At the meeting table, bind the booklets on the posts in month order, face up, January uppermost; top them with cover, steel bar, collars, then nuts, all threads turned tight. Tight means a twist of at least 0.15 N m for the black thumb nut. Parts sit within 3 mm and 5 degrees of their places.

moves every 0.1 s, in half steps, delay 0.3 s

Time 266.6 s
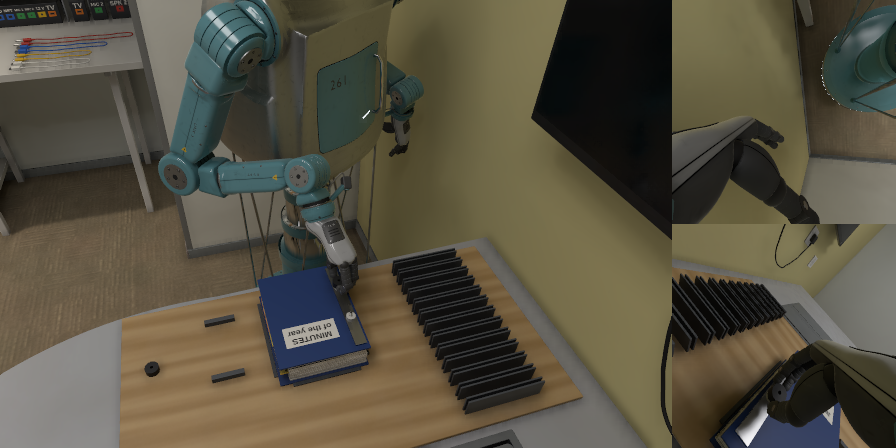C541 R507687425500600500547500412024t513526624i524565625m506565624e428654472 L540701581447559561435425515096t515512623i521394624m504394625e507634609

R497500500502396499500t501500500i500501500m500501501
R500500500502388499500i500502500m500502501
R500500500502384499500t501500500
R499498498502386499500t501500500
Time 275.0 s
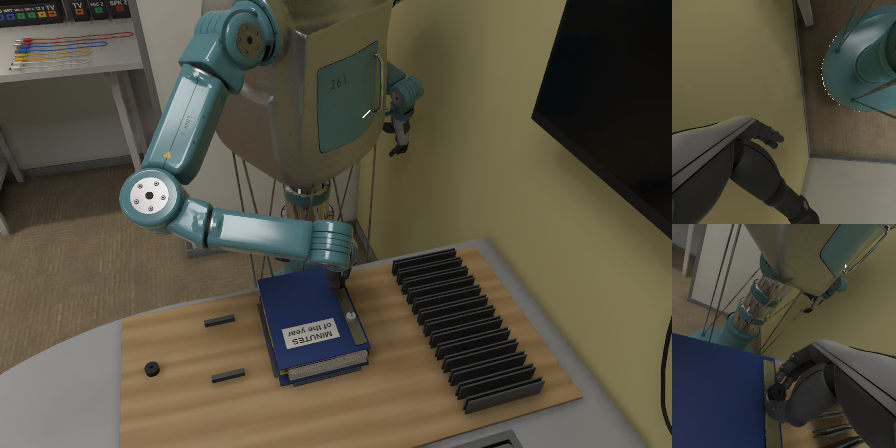C541 R507687425501600500521500598027t515526624i524568625m507567625e434627409 L540702581447559561435425515096t515512623i521394624m504394625e507634609

R500500500498488501500t500504500i500497500m500497500
R500500500498558501500t500499500i500497500
R498500501500598503500t501503499i499500500
R498500501501612502500t502510497i499498499m499496498
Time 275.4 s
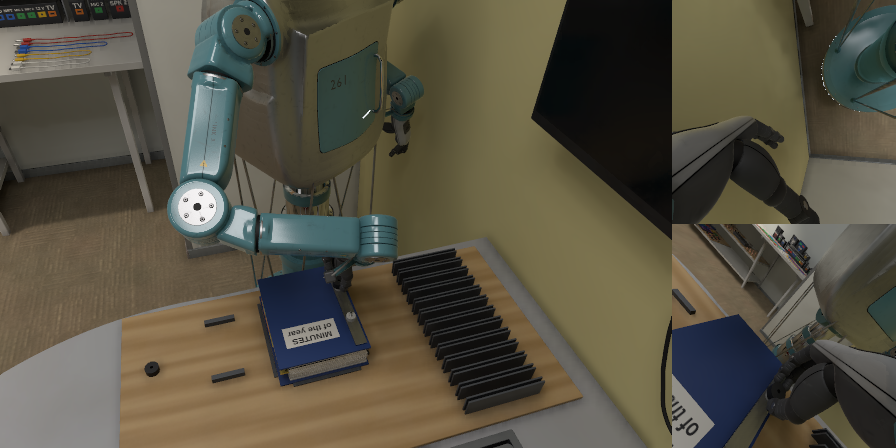C541 R507687425501600500457500590021t515529624i524565625m507564625e452630407 L541702581447559561435425515096t515512623i521394624m504394625e507634609

R500500500500616500500t503517495i499495498m499494497
R498500501500616500500
R498500501500614500500
R498500501500612500500e426462522
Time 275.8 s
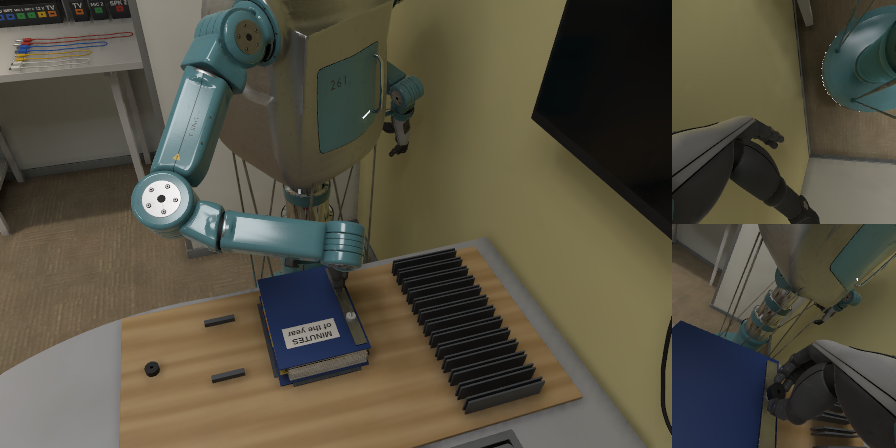C541 R507687425500600500525500597019t514530624i523564625m506563625e439627407 L540702581447559561435425515096t515512623i521394624m504394625e507634609

R501500504500606497500m500494498e433498547
R502500506500604497500i499494499e439550588
R502500506500608497500e453590625
R502500503500614500500
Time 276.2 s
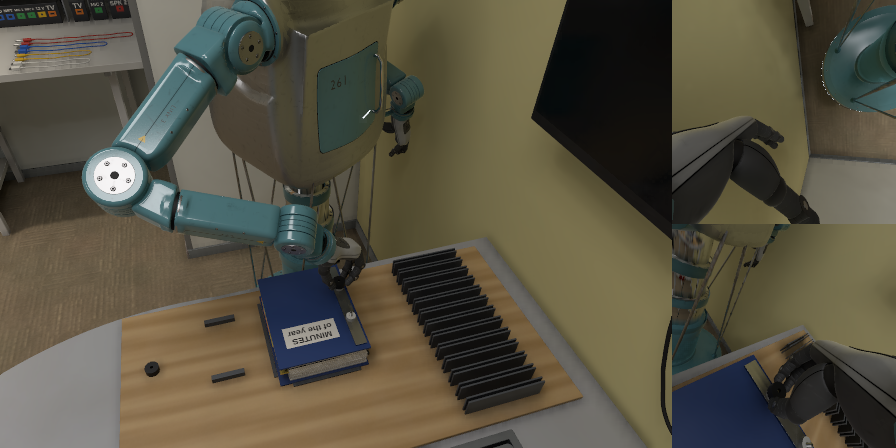C541 R507687424499600500587501549017t514531624i524564624m506562624e421619411 L540702581447559561435425515096t515512623i521394624m504394625e507634609

R501498502500618500500
R501498502499618498500t504513497i500497499m500496499e547610689
R501500502497614500500t502505499i500499500m500498500
R501500502498602501500t500499500i500501500m500500499
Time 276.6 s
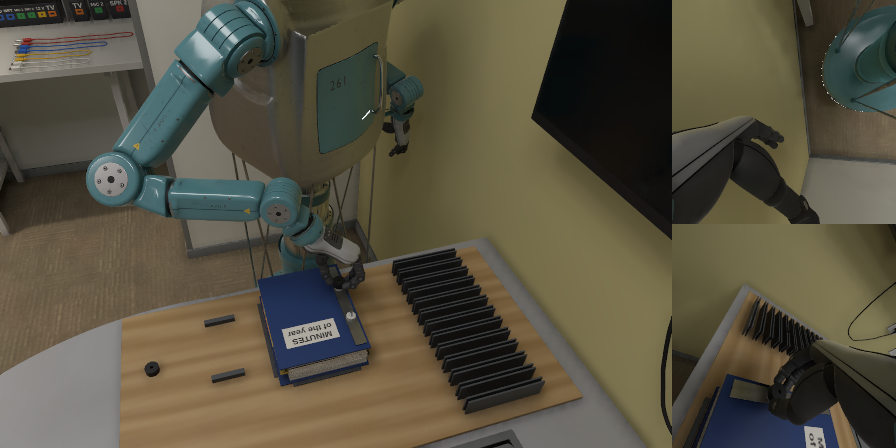C541 R507687425499600500597501474017t513530624i523563625m506562624e412633433 L540702581447559561435425515096t515512623i521394624m504394625e507635609

R503500500500538500500t500499500m500501500
R503500500500460500500t500498500i500502500m500502500
R499500498500410500500
R497500500500392500500i500501500e426410332
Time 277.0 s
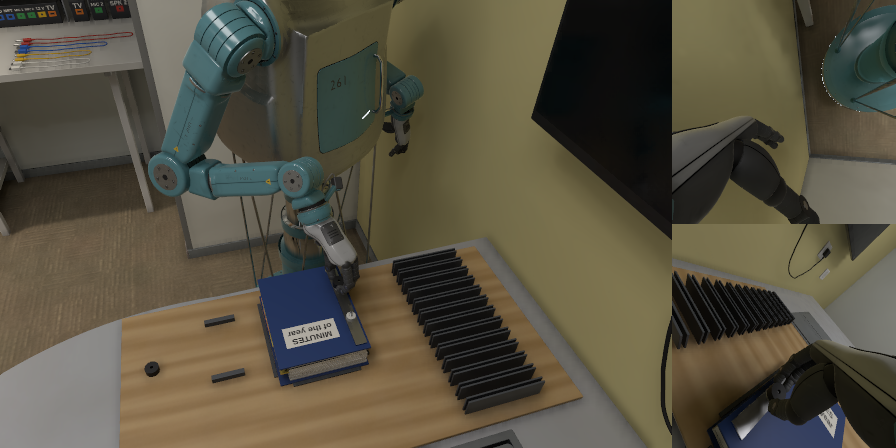C541 R507687425500600500555500416020t512528624i523564625m506563625e424652468 L540702581447559561435425515096t515512623i521394624m504394625e507635609

R500500500500386500500
R501500502502386499500
R499500498502390499500e521394350
R498498494502394499500
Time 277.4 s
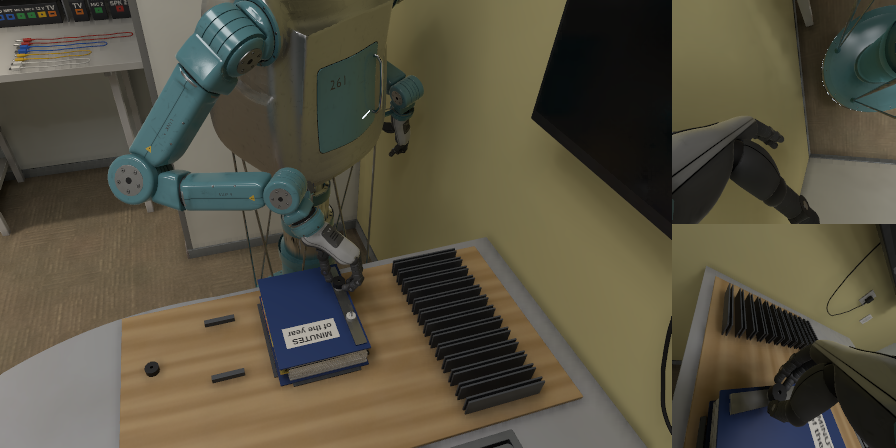C541 R507687425499600499594500466023t513527624i523565625m506565625e414642448 L540701581447559561435425515096t515512623i521394624m504394625e507634609

R498498494500394500500e554474433
R500498497502390499500
R501498502503386500500
R503498500502384499500
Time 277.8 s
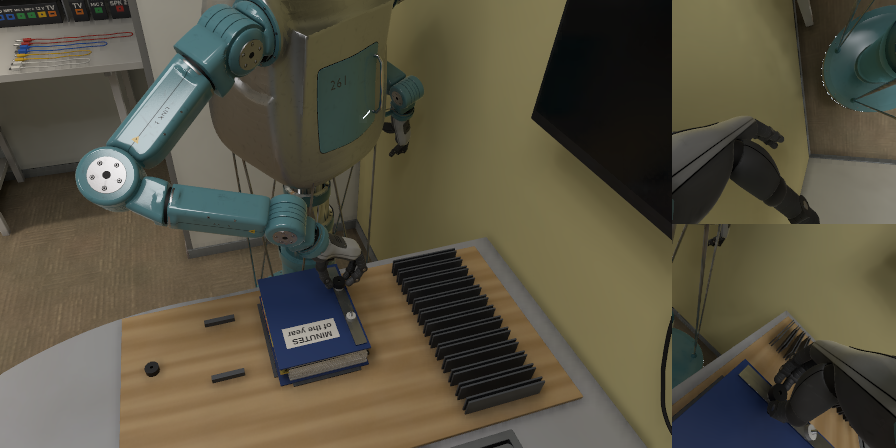C541 R507687425499600499591501542023t513527624i523565625m506565625e416622417 L540702581447559561435425515096t515512623i521394624m504394625e507635609

R503500500502384499500
R501500502500384500500t502501500i500501500
R500500500498390501500t502505500i500497500m500497500
R502500499498398501500e586504487
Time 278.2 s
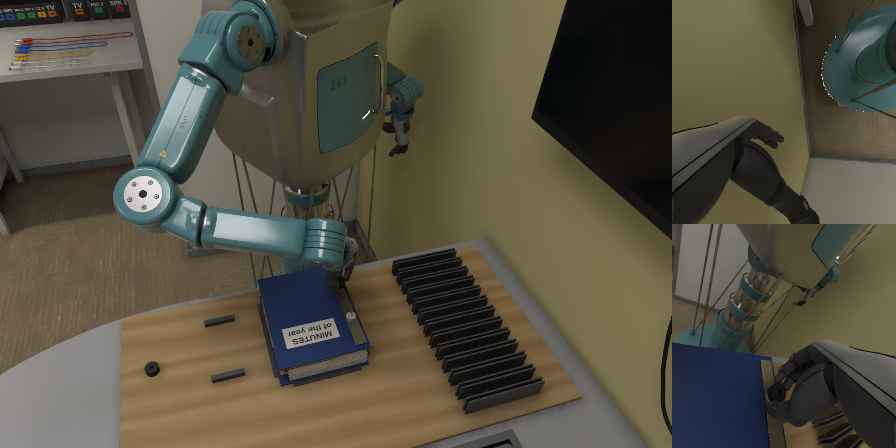C541 R507687425501600500531500595024t513527624i523565625m506565625e431627410 L540702581447559561435425515096t515512623i521394624m504394625e507635609

R502500499498450501500t501501500e543490487
R500500500498526501500t500504499i500501500m500499499
R498500501500584500500t500509497i499497499m500496498
R500502500500608500500t501515495i499494498m500494497
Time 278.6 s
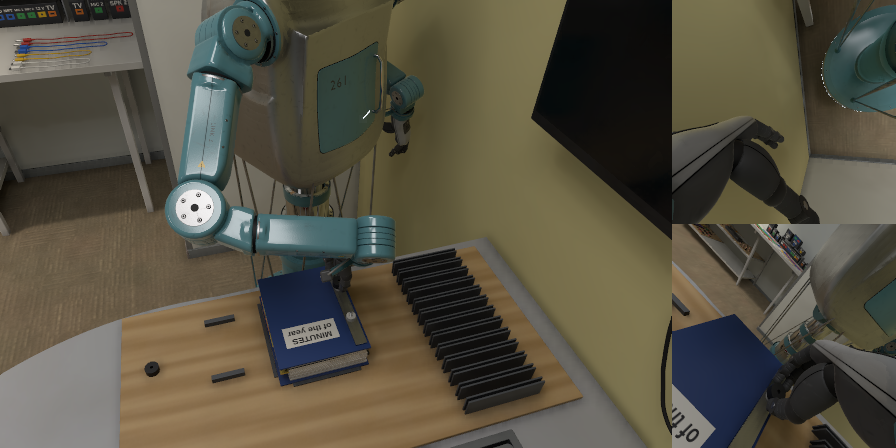C541 R507687425501600500463500593020t515529624i524564625m506564625e451631407 L540702581447559561435425515096t515512623i521394624m504394625e507635609

R500500500500614500500t502514496
R498500501500616500500t503514496i499493498m500494498
R498500501502614499500
R498500501500612500500e417460521
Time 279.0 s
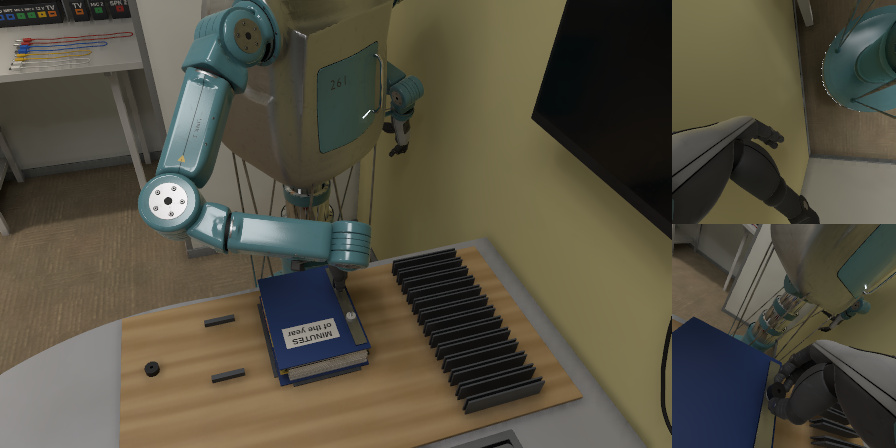C541 R507687425500600500505500600018t514531624i523564625m506562624e441628407 L540702581447559561435425515096t515512623i521394624m504394625e507634609

R500500503500610500500e427480533
R501500504500606497500e436522565
R501500504500606497500e445560598
R501500504499610498500
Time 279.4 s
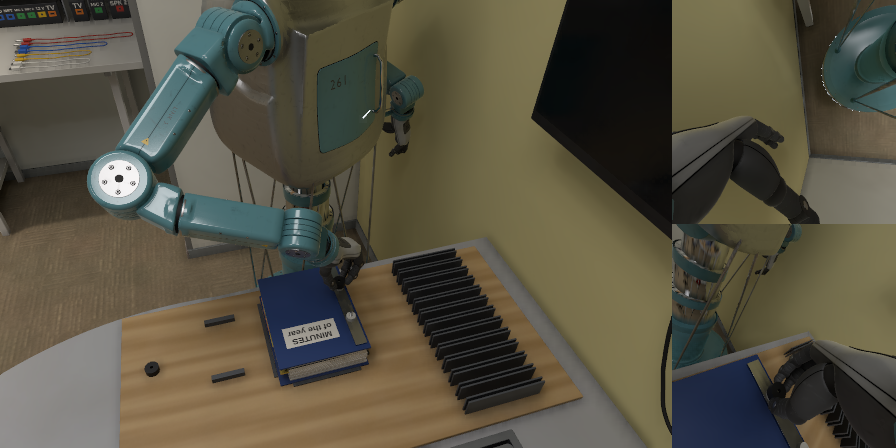C541 R507687424499600500582501557017t514531624i524564625m506562624e423620411 L540702581447559561435425515096t515512623i521394624m504394625e507634609

R502500503499616498500e490612664
R501500502499618498500
R501498502500616500500t503509498i500497499m500497499
R501500502500608500500t501502500i500499500m500499500
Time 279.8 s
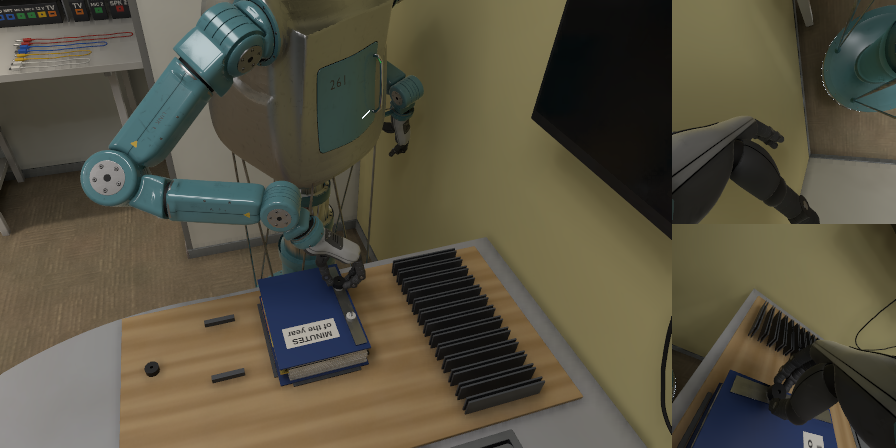C541 R507687425499600500600501494017t513530624i523563625m506562624e412630428 L540701581447559561435425515096t515512623i521394624m504394625e507634609

R501498502498588501500t500499500i500501500m500501500
R501498502498548501500t501499500i500502500m500502500
Rt501498500i500503500m500502500
R500500500500504500500i500502500
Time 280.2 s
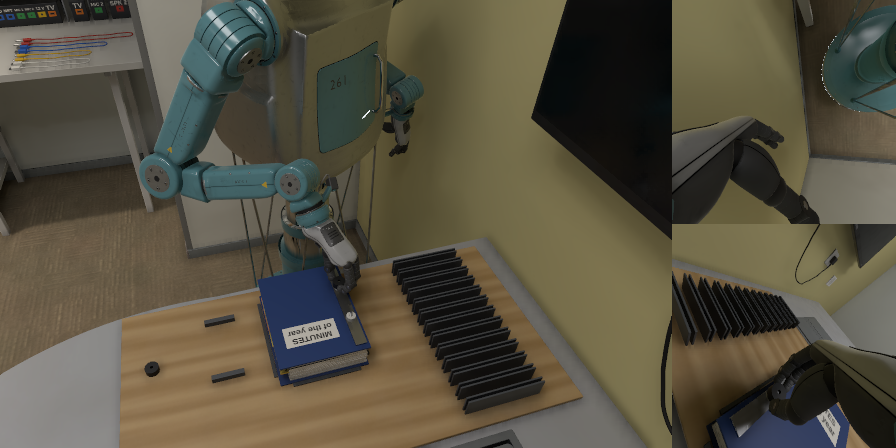C541 R507687425500600500558500419019t512529624i524563625m506562625e422650464 L540702581447559561435425515096t515512623i521394624m504394625e507634609

R500500500500502500500i499500500
Ri500499500
R500500500500486500500
R500500500500450500500
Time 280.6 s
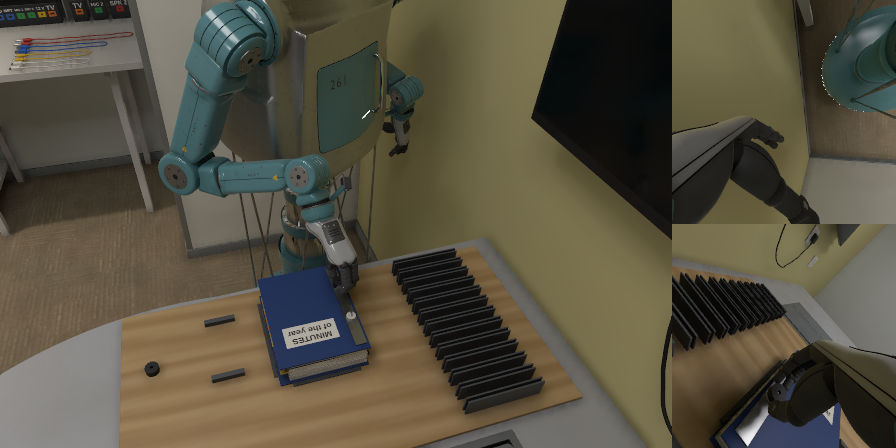C541 R507687425500600500547500412023t512527624i524566625m506565625e428654472 L540701581447559561435425515096t515512623i521394624m504394625e507634609

R499500498500414500500
R499500498500394500500
R500500500502388499500
R500500500502386499500
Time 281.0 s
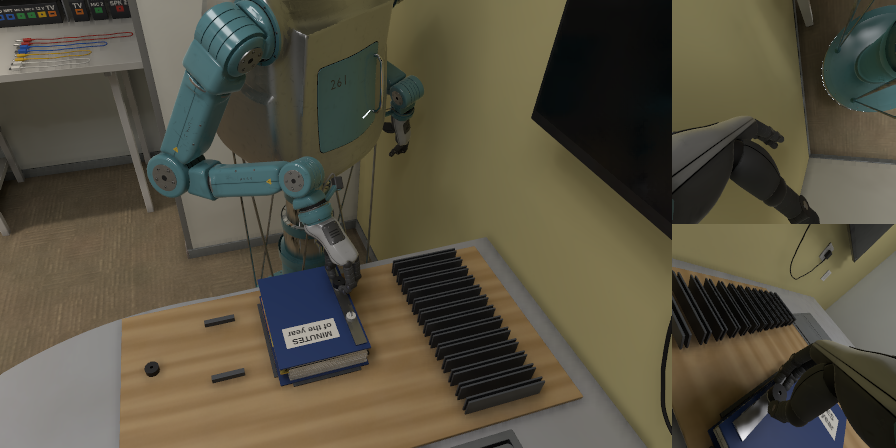C541 R507687425500600500566500425023t512527624i524565625m506565625e424652467 L540702581447559561435425515096t515512623i521394624m504394625e507634609

R500500500502386499500
R498500497502392499500
R497498492500396500500e547448413
R501498494502392499500e559500452
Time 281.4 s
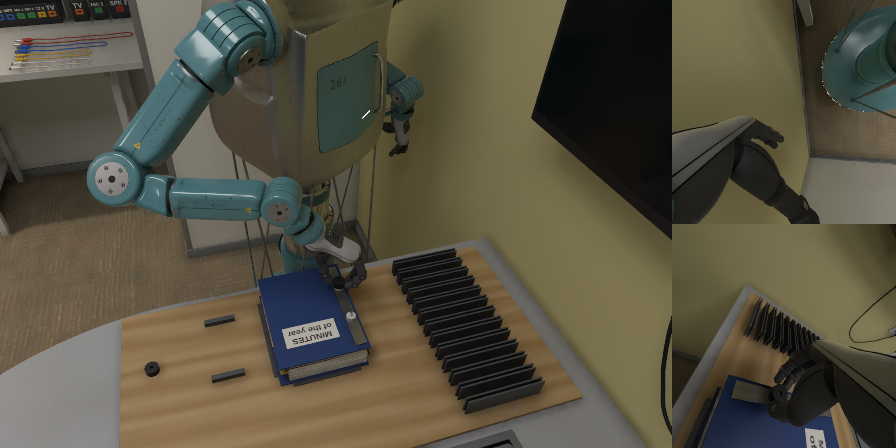C541 R507687425499600500599500486023t513527624i524565625m506565625e412633433 L540702581447559561435425515096t515512623i521394624m504394625e507634609

R503498500503388500500
R501498502502386499500
R501498502502384499500
R502500499502384499500
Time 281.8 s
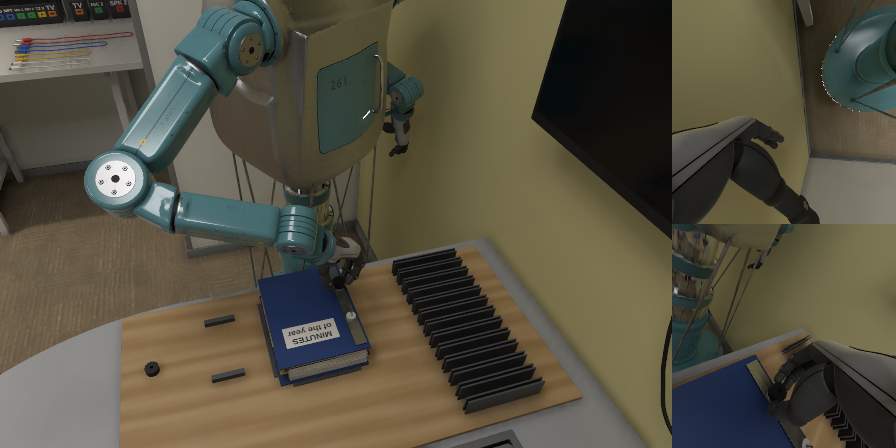C541 R507687425500600499574501567023t513527624i524566625m506565625e421622413 L540702581447559561435425515096t515512623i521394624m504394625e507635609

R502500499500386500500t503503500i500499500m500498500
R500500500498392501500t503505500i500497500m500497500
R500500500498416501500t502501500i500501500m500501500e570496486
R500500500498488501500t500506499i500499500m500498499
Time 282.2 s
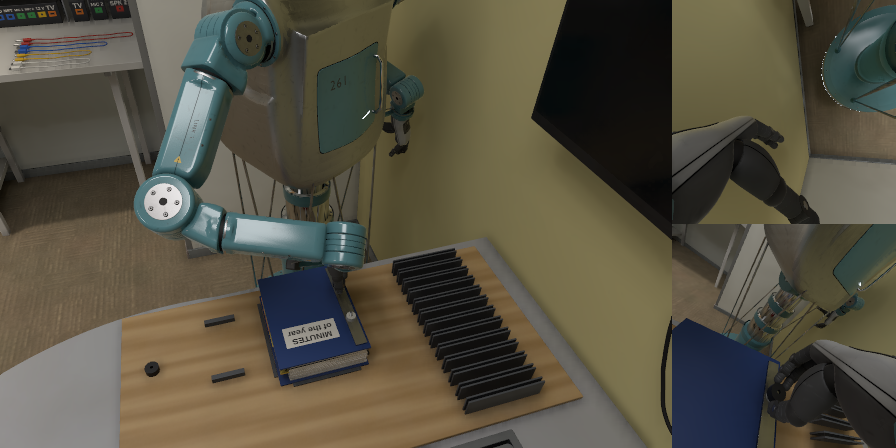C541 R507687425501600501500499600023t513527624i524565625m506565625e439629409 L540702581447559561435425515096t515512623i521394624m504394625e507635609

R500502500498560501500t499512496i499496499m500496498
R498502501500600500500t500514496i499494499m500494498
R498500501500612500500t501514496i499494498m500493498
R500500503500614500500
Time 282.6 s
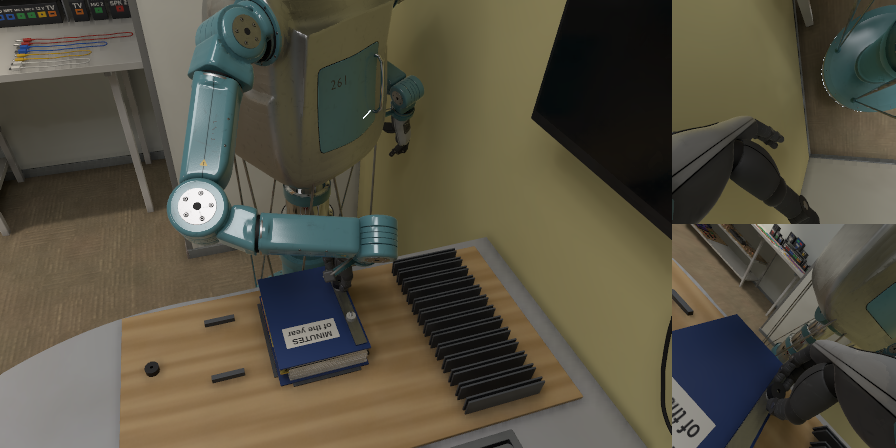C541 R507687425500600500467500594020t515529624i524565625m506564625e451629406 L541702581447559561435425515096t515512623i521394624m504394625e507634609

R501500502500614500500t502514496
R500500500499612498500m499493498
R500502500499610498500e425460520
R501500502502606499500e434498546
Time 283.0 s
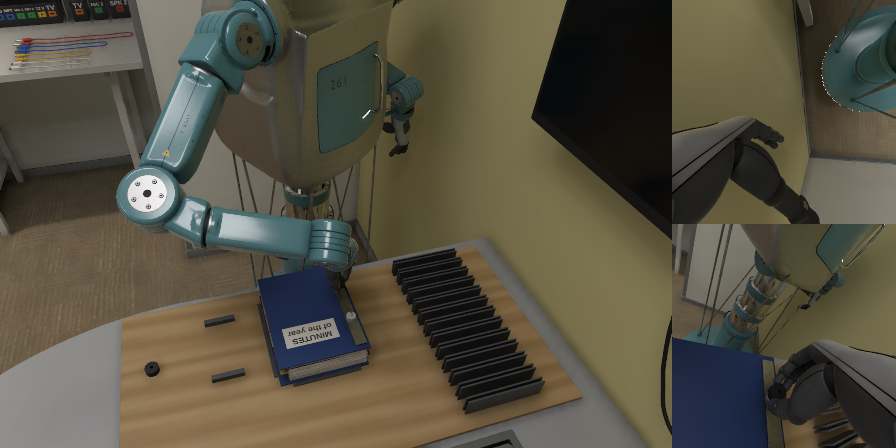C541 R507687425499600500545501589018t513530624i523563624m507563625e433625408 L540702581447559561435425515096t515512623i521394624m504394625e507634609

R502500503502604499500e440552586
R502500503500608497500e454590627
R501500502499614498500
R502500499498616501500
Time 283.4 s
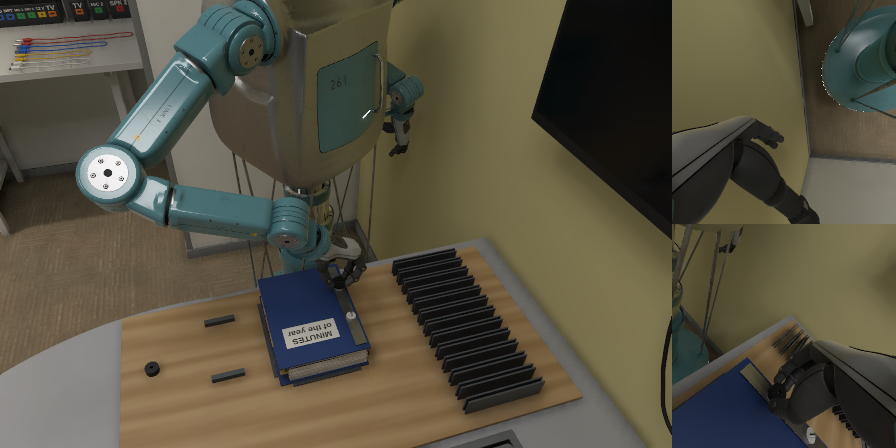C541 R507687425499600500595501532018t513530624i523563624m506563625e418619414 L540701581447559561435425515096t515512623i521394624m504394625e507634609

R502500499498616501500t503513497i500497500m500494498
R502500499500612500500t501505499i500499500m500498499
R500500500500600500500t499500500i500500499m500501500
R500500500500536503500t500499500i500501500m500501500
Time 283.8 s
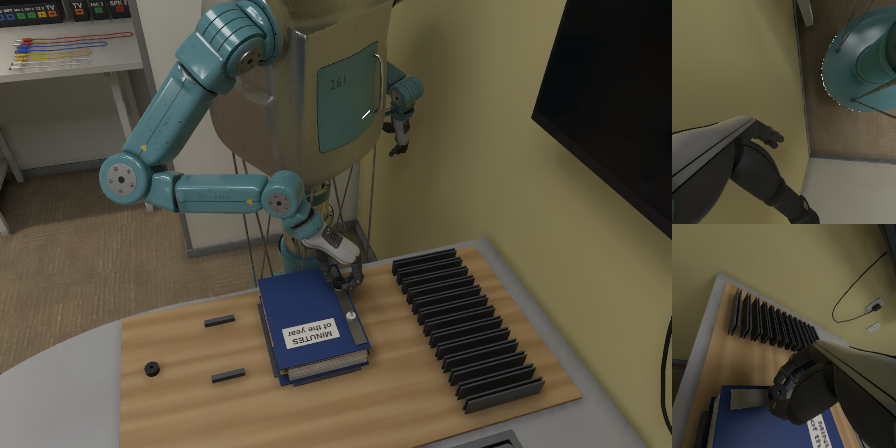C541 R507687425500600500593500464018t512530624i523562624m506563625e412639443 L540701581447559561435425515096t515512623i521394624m504394625e507634609

R501502502500460503500t500498500i500502500m500502500
R499502498500410500500
R499502498500392500500
R501500502500384500500t500499500i500499500m500501500
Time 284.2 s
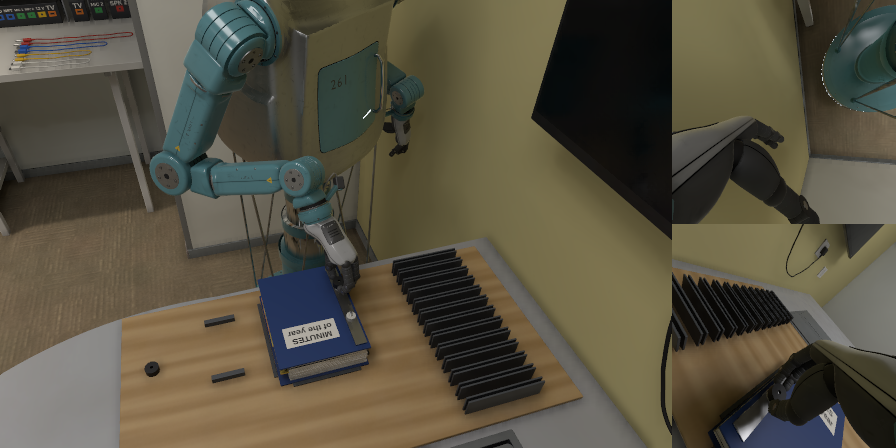C541 R507687425500600500556500417021t512528624i524563624m506565625e425652469 L541702581447559561435425515096t515512623i521394624m504394625e507634609

R502500503503384500500
R500500500503388500500i499500500m500501500e523392346
R498500494501394502500t501500500i500501500m500501500
R498500494500394500500e554474433
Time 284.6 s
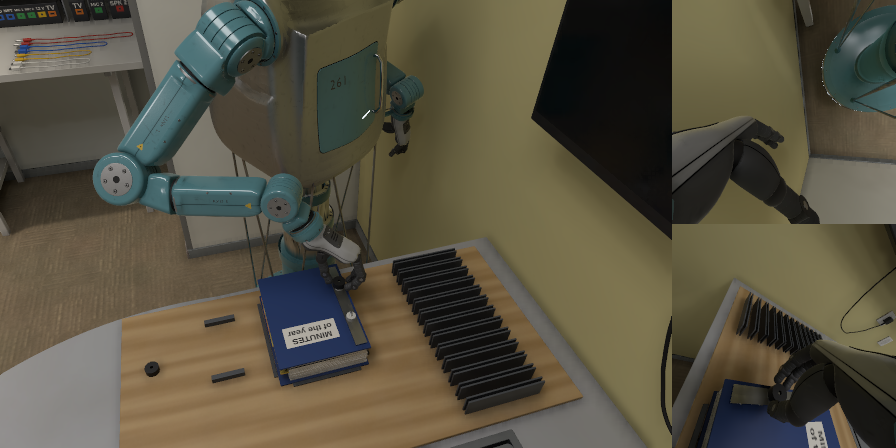C541 R507687425500600499599500486024t513527624i524564625m506566625e412636438 L540702581447559561435425515096t515512623i521394624m504394625e507634609

R500498497502388499500i500501500
R501498502504384499500
R503498500503384500500
R501498502503384500500t501500500i500501500
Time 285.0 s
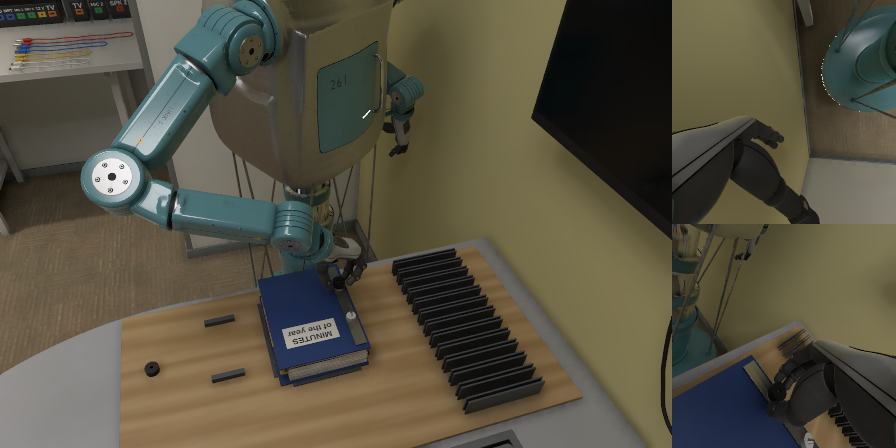C541 R507688425499600498581501559025t513526624i524565625m506567625e419621414 L540702581447559561435425515096t515512623i521394624m504394625e507634609

R501498502500384500500t502501500i500502501
R500500500500388500500t501505500i500498501m500495500
R502500499498396501500t501505500e589506487
R502498499500450503500i500495500e545490486
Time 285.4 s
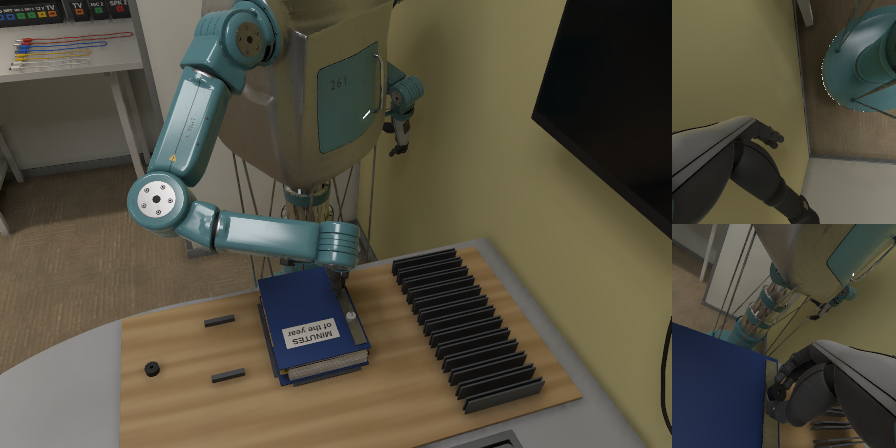C541 R507687425501600500521500598026t514526624i523566625m506567625e437628409 L540702581447559561435425515096t515512623i521394624m504394625e507635609

R500498500500526503500t500503499i500499499m500500499
R500500500500584500500t501509497i499496498m500498498
R500500500500608500500t502514495i499494497m500495497
R498500501500614500500i499494498e402480517
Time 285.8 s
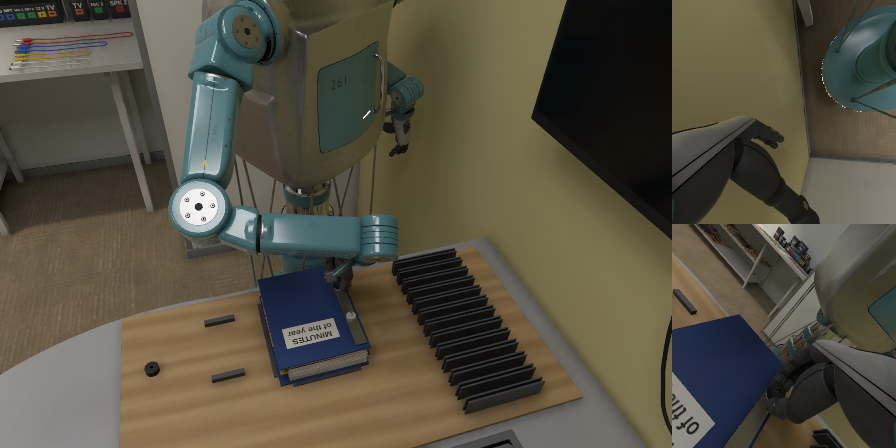C541 R507687425500600500461500592020t515529624i524565626m506564626e452630407 L541702581447558561435425515096t515512623i521394624m504394625e507634609

R498500501500614500500t503513496i499493498m500495498
R498500501500614500500
R498500501500612500500t503513497
R500500503500610500500e429474529
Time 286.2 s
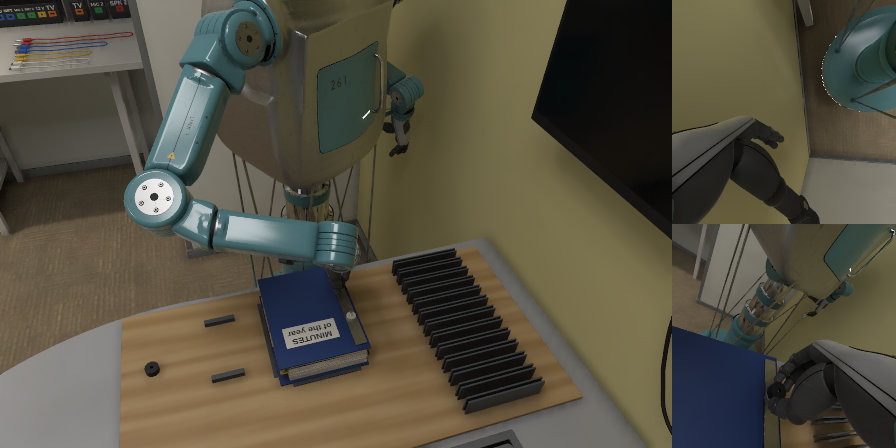C541 R507688424500600499535501594017t514531623i523564625m506563624e436626408 L540702581447559561435425515096t515512623i521394624m504394625e507634609

R501498504502606499500e436520565
R502500506500606497500e445562598
R501500504500610497500e463594635
R501498502499616498500
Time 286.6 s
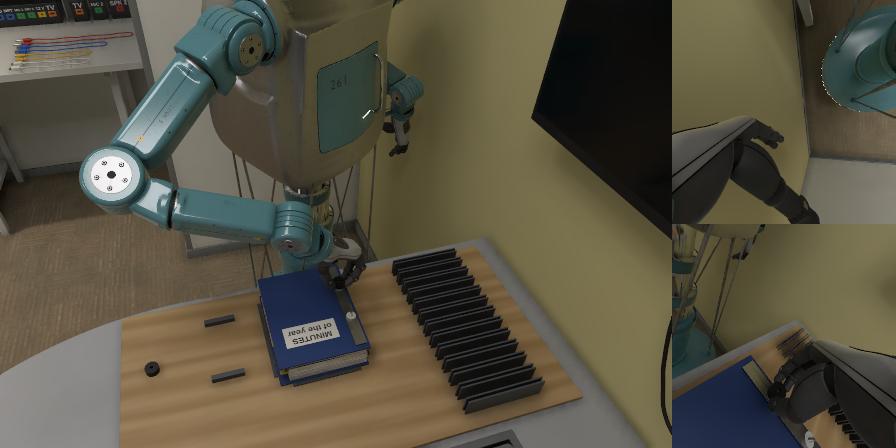C541 R507688425499600499591501541017t514531624i523564625m506562624e419619413 L540702581447559561435425515096t515512623i521394624m504394625e507634609

R501500502500618500500t505514496m500496499
R501500502500616500500t503509498i500497500m500497500
R503498500497610500500t500501500i500499500m500499500
R501498502498588501500t500499500i500501500m500501500
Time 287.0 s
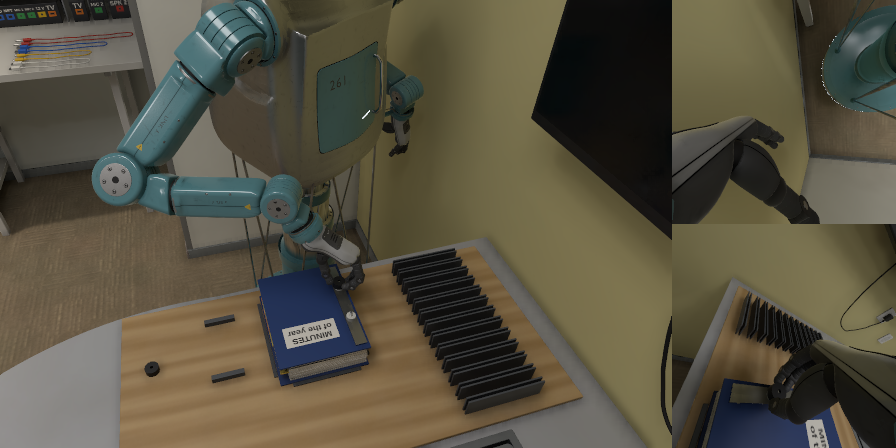C541 R507688425500600500593500464017t513530624i523563624m506562624e412636438 L540701581447559561435425515096t515512623i521394624m504394625e507635609

R501500502500550500500t500499500i500502500m500502500
Rt501498500i500502500
R500500500
Ri500499500m500501500
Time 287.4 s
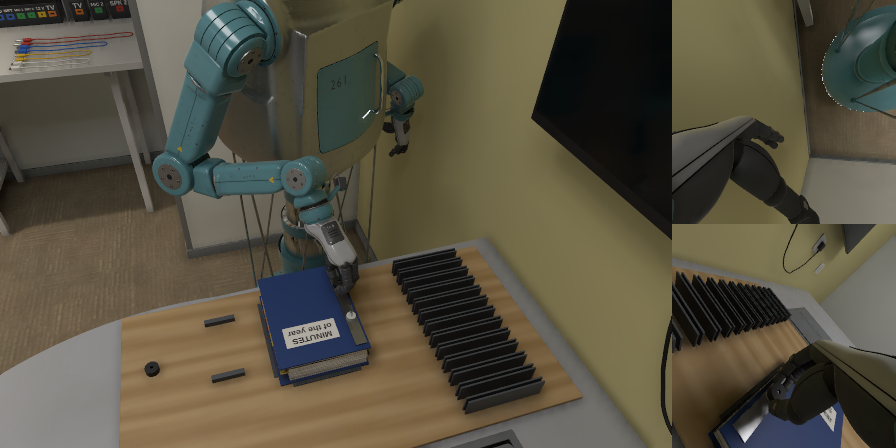C541 R507687425500600500550500413020t512529624i524564625m506564625e426653470 L540702581447559561435425515096t515512623i521394624m504394625e507634609

R501500502500498500500
R500500500500492500500
R500500500500476500500
R499500498498444501500
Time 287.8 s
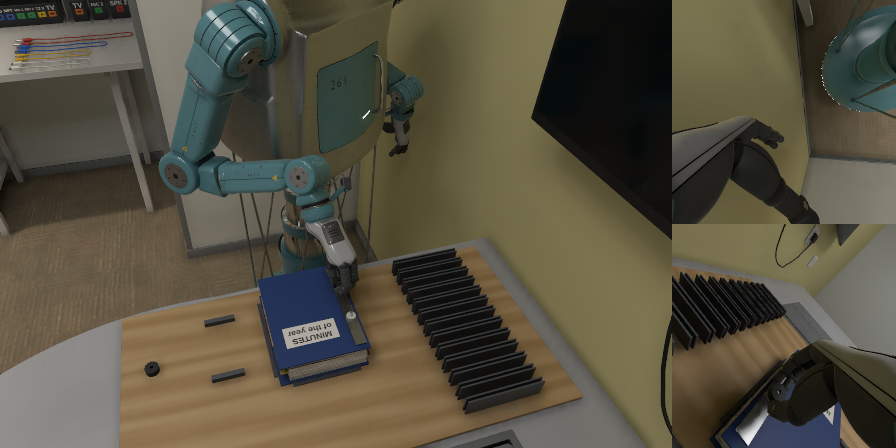C541 R507687425500600500547500412023t513527624i524565625m506565625e428654473 L540702581447559561435425515096t515512623i521394624m504394625e507634609

R499500498500414500500
R499500498500398500500e422418340
R500500500502390499500m500500499
R501500502502386499500
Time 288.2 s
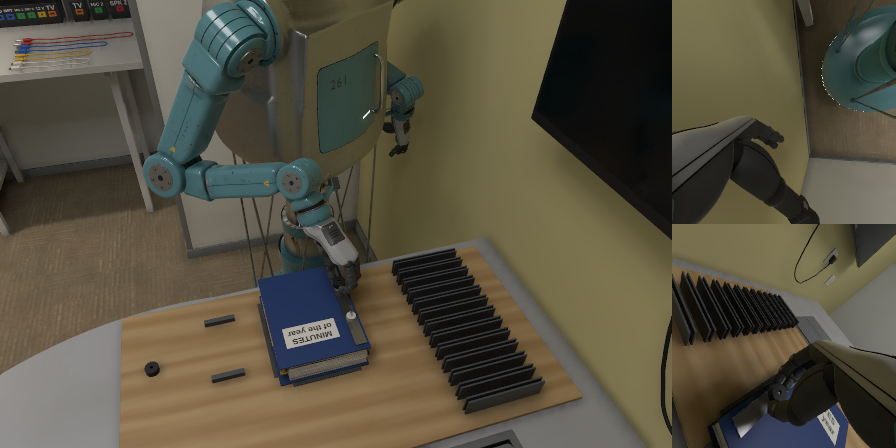C541 R507687425500600499570500428023t513527624i524564625m506565625e423651466 L540702581447559561435425515096t515512623i521394624m504394625e507635609

R500500500502388499500e513388341
R498498494502394499500e537416381
R498498494501398502500
R499498496502394499500i500501500
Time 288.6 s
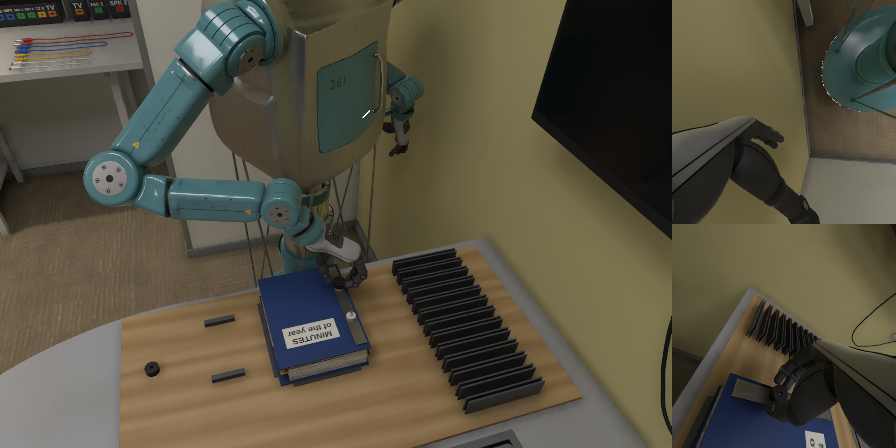C541 R507688426500600499600500500023t513527624i524564625m506565624e412631431 L540702581447559561435425515096t515512623i521394624m504394625e507634609

R502498499502388499500t501500500m500500501
R503498500502386499500
R501498502501386502500
R500500500501386502500t500499500i500501500m500501500
